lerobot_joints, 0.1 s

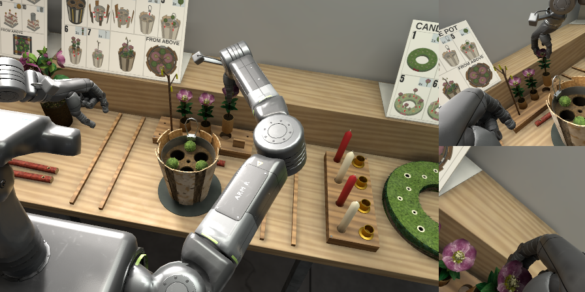R joints 108 26 -109 57 89 -57 33, 688 -209 1093, 0 0 -100, 100 2 0, 30, tips 15 25 123, 24 70 125, 6 70 124, -10 42 57, -22 41 52. L joints 85 50 -56 125 75 -75 63, 420 87 1177, 4 -39 -92, -95 28 -16, 22, tips 15 -21 124, 15 -72 125, 6 -43 74, -10 -41 66, -21 -39 59. Torso joints 328. Base. Camera -194 -288 1796, 68 8 -73, 17 -98 6
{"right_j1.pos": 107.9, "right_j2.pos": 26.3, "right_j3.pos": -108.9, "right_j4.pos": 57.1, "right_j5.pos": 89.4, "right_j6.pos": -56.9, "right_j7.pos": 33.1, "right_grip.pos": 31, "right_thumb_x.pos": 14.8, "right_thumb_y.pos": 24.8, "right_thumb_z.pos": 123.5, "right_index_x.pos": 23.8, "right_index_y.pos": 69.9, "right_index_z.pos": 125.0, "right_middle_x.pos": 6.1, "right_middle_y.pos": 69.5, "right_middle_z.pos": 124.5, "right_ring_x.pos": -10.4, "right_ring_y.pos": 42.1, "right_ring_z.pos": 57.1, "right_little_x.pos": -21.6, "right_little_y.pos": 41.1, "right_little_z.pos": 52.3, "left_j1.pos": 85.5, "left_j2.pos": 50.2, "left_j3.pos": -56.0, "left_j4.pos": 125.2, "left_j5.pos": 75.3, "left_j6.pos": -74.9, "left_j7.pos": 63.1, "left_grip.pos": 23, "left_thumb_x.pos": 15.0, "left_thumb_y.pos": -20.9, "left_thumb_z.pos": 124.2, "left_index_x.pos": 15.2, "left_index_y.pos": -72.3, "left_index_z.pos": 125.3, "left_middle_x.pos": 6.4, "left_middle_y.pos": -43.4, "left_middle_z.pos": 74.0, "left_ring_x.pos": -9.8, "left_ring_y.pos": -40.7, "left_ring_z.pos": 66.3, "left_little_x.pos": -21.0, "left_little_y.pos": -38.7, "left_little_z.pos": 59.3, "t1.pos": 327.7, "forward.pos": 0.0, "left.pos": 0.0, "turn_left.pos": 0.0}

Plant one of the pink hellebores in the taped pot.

{"right_j1.pos": 114.3, "right_j2.pos": 32.1, "right_j3.pos": -111.1, "right_j4.pos": 67.9, "right_j5.pos": 90.7, "right_j6.pos": -58.1, "right_j7.pos": 33.5, "right_grip.pos": 16, "right_thumb_x.pos": 15.3, "right_thumb_y.pos": 29.3, "right_thumb_z.pos": 122.7, "right_index_x.pos": 23.4, "right_index_y.pos": 67.0, "right_index_z.pos": 124.7, "right_middle_x.pos": 6.1, "right_middle_y.pos": 68.7, "right_middle_z.pos": 124.3, "right_ring_x.pos": -9.8, "right_ring_y.pos": 41.9, "right_ring_z.pos": 57.1, "right_little_x.pos": -21.0, "right_little_y.pos": 40.5, "right_little_z.pos": 52.7, "left_j1.pos": 85.7, "left_j2.pos": 50.2, "left_j3.pos": -55.9, "left_j4.pos": 125.2, "left_j5.pos": 75.4, "left_j6.pos": -75.1, "left_j7.pos": 63.2, "left_grip.pos": 23, "left_thumb_x.pos": 14.9, "left_thumb_y.pos": -21.0, "left_thumb_z.pos": 124.3, "left_index_x.pos": 15.2, "left_index_y.pos": -72.7, "left_index_z.pos": 125.4, "left_middle_x.pos": 6.4, "left_middle_y.pos": -43.5, "left_middle_z.pos": 74.2, "left_ring_x.pos": -9.8, "left_ring_y.pos": -40.8, "left_ring_z.pos": 66.4, "left_little_x.pos": -20.7, "left_little_y.pos": -38.6, "left_little_z.pos": 59.2, "t1.pos": 326.7, "forward.pos": 0.0, "left.pos": 0.0, "turn_left.pos": 0.0}
